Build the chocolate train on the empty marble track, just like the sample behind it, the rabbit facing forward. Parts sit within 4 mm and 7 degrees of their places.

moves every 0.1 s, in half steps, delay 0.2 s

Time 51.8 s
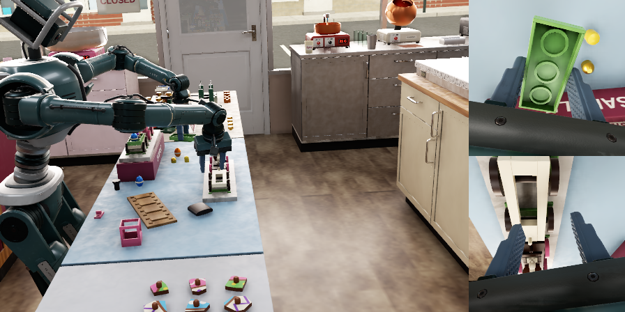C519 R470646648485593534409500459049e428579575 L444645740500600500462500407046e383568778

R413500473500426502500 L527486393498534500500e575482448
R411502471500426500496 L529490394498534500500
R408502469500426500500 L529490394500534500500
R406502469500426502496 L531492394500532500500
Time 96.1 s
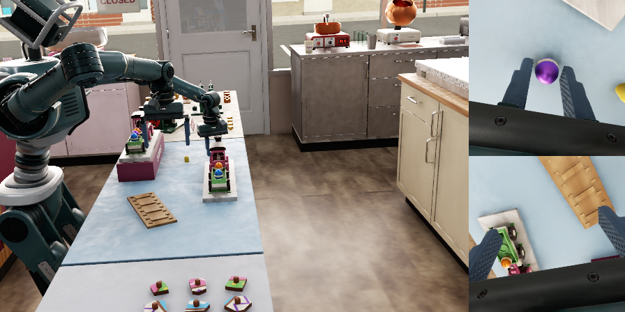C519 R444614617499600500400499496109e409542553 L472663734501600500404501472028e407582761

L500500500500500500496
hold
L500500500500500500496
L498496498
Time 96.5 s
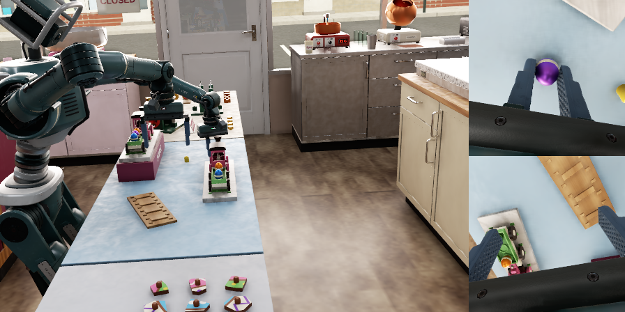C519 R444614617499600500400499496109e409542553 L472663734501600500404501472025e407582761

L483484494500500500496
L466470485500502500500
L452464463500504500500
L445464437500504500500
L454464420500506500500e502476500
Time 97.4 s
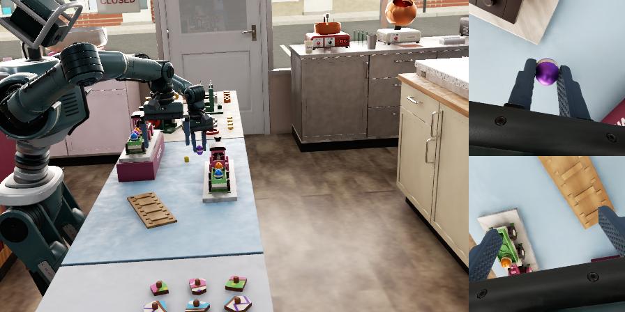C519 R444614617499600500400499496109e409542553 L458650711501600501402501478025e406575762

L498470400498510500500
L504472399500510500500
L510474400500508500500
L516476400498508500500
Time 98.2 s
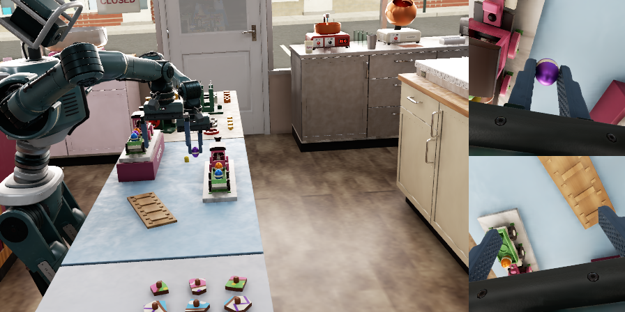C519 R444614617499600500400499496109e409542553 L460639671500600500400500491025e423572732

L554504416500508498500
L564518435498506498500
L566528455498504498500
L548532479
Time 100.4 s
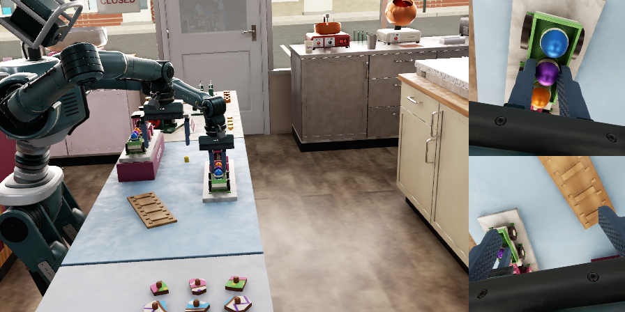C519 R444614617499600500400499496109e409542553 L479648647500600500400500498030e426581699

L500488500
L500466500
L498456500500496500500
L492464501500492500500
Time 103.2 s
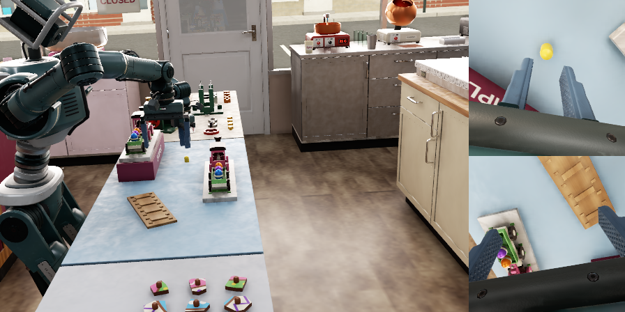C519 R444614617499600500400499496109e409542553 L446651729501600499552499415032e390574775

L500520498502502500500
L498540498
L498550500
L500550500500502500496
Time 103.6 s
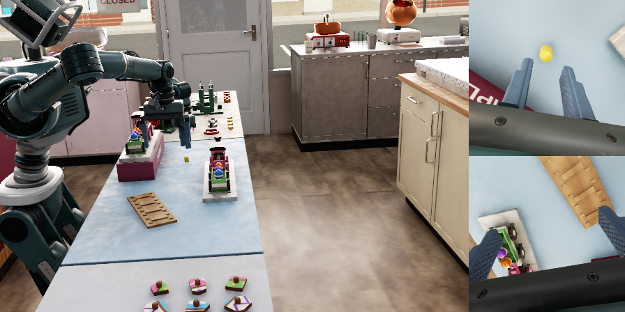C519 R444614617499600500400499496109e409542553 L446654729501600500552499414032e391575775

L500542500
L500530500500500500496
L500514500500500500496
L500504500500500500496
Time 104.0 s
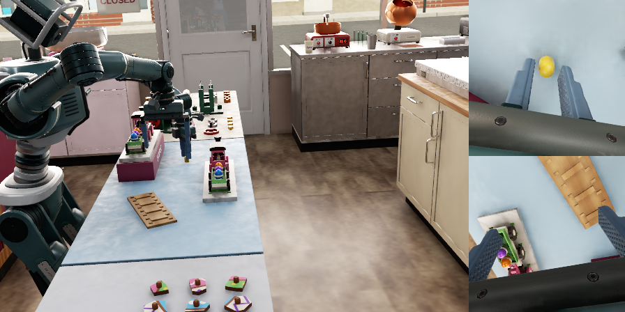C519 R444614617499600500400499496109e409542553 L446664729500600500551500414026e392579773

L500500500500500500496
L500500500500500500496
L500500500500500500496
L500500500500500500496
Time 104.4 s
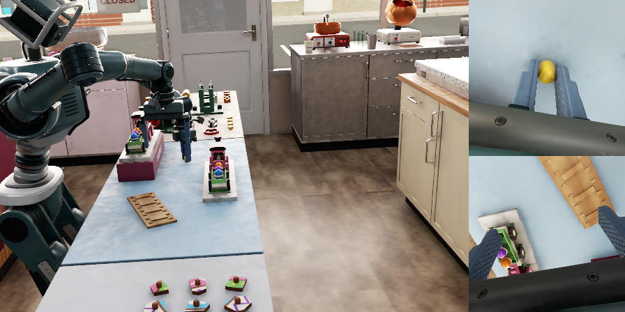C519 R444614617499600500400499496109e409542553 L446665729500600500551500414018e393579773

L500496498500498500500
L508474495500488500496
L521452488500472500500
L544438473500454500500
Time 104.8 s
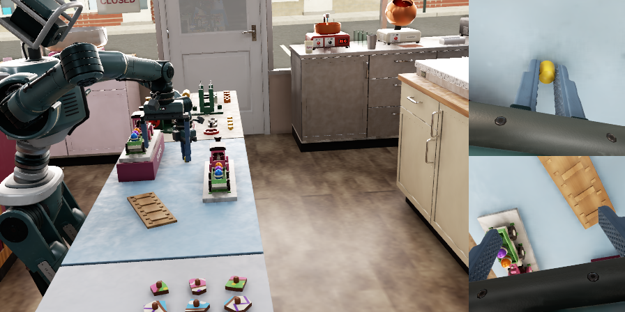C519 R444614617499600500400499496109e409542553 L446662729500600500554500416018e393578773

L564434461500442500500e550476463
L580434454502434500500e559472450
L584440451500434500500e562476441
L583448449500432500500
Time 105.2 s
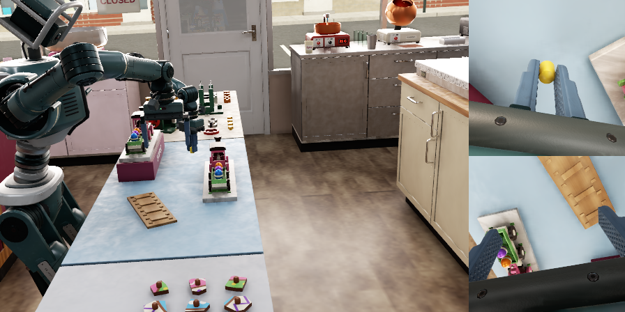C519 R444614617499600500400499496109e409542553 L459649721500600500583500445019e402573766

L582456452500432498500
L562488461502440500500
L542516476500452500500
L521534490500474498500
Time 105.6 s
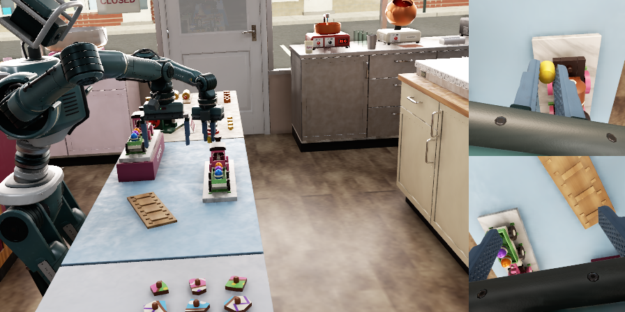C519 R444614617499600500400499496109e409542553 L475640711499600500599501490018e414571752

L508534497500492498500
L500522500
hold
hold
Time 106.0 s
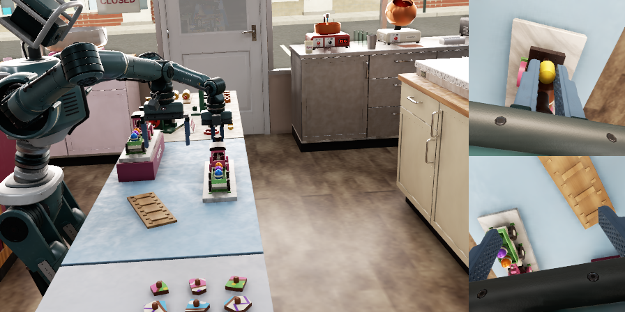C519 R444614617499600500400499496109e409542553 L478647710500600500600500502018e416575749

L500500498
L500500496
L500506496
L500512498
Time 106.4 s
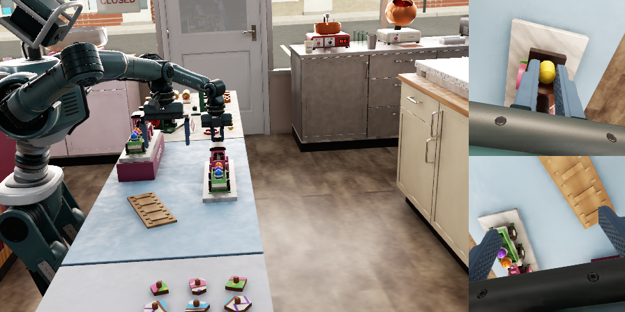C519 R444614617499600500400499496109e409542553 L478647709500600500600500502018e416575749

L500516500
L500516500
L500514500
L500510500
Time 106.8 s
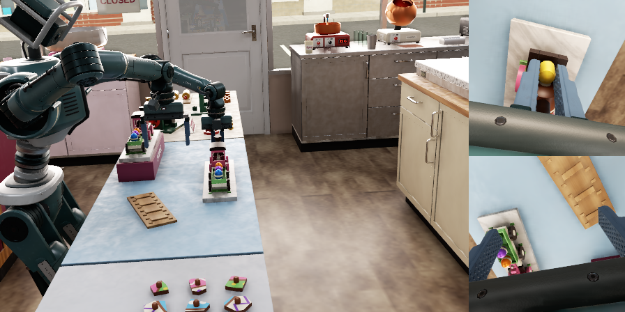C519 R444614617499600500400499496109e409542553 L478650709500600500600500502018e416576748

L500506500
hold
hold
hold
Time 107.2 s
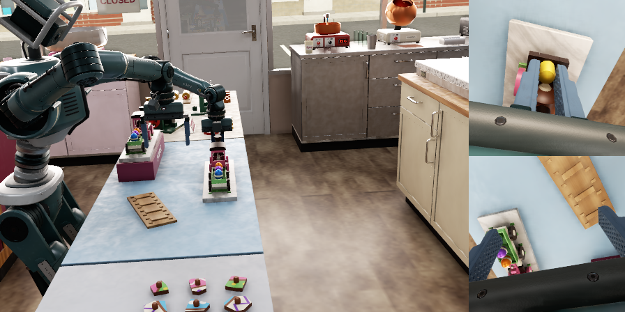C519 R444614617499600500400499496109e409542553 L478651709500600500600500502018e416577748

L500500500500500500511
hold
hold
hold
L500484500
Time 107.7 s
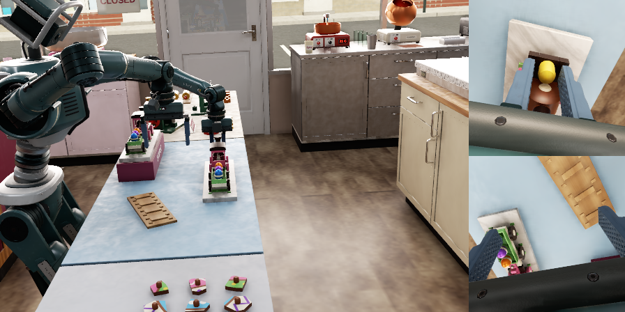C519 R444614617499600500400499496109e409542553 L478651709500600500600500502029e416577748

L500456500
L495432509500500500540
L484420520500500500540
L468428539500500500540
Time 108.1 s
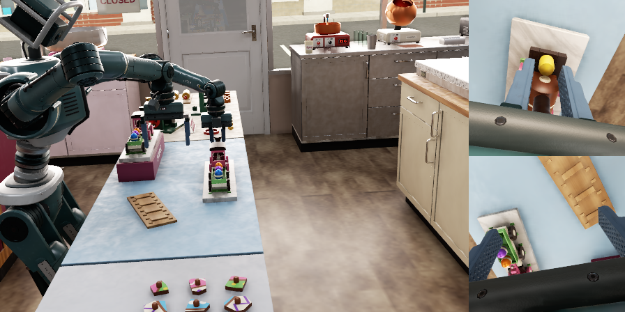C519 R444614617499600500400499496109e409542553 L477641710500600500600500502034e415573750

L450448561500500500540
L437466577500500500540
L436476581500500500540
L439484575500500500540
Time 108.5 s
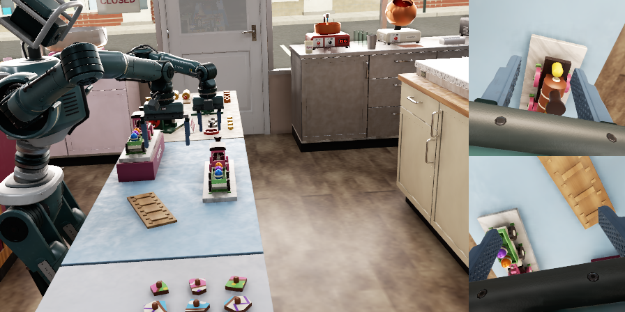C519 R444614617499600500400499496109e409542553 L468631722501600500600499502066e405567763

L446492566498500500535
L462498546e457498531
L484500522500500502500
hold
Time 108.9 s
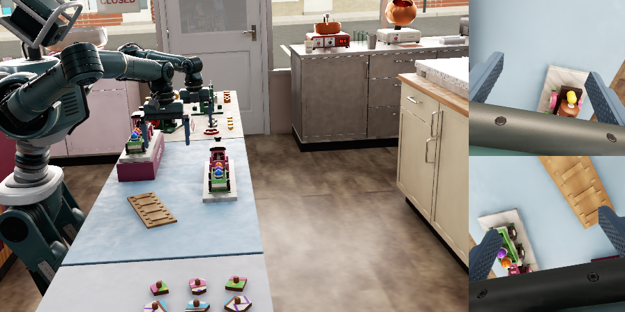C519 R444614617499600500400499496109e409542553 L457629736501600499600499502102e391567774

hold
hold
hold
hold
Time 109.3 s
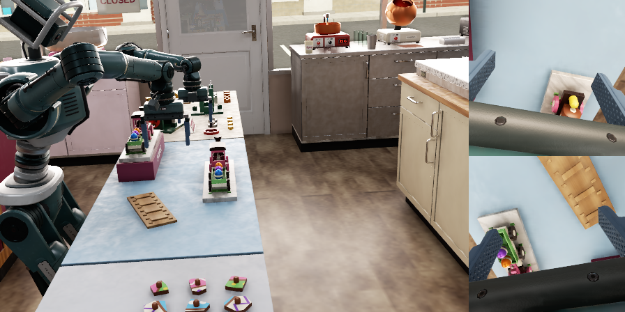C519 R444614617499600500400499496109e409542553 L456629736501600499600499501110e391567774

hold
hold
hold
hold
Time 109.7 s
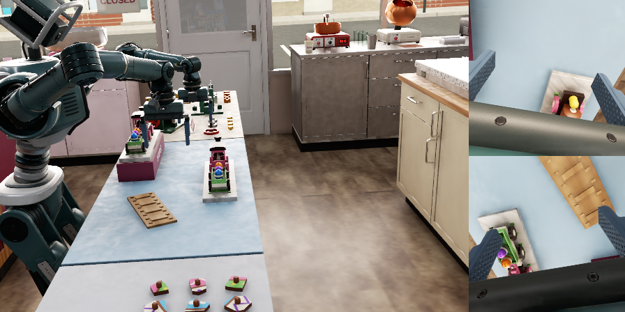C519 R444614617499600500400499496109e409542553 L456629736500600499600500502110e391567774

hold
hold
hold
hold
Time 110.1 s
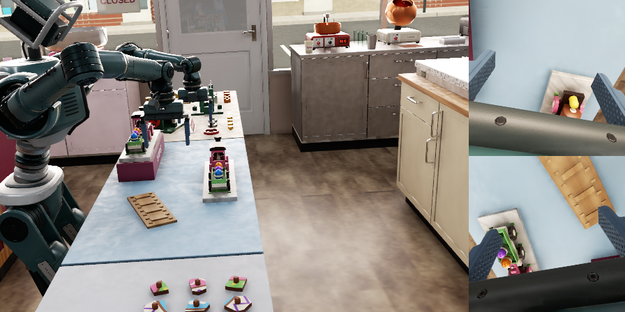C519 R444614617499600500400499496109e409542553 L456629736500600499600500502110e391567774

done
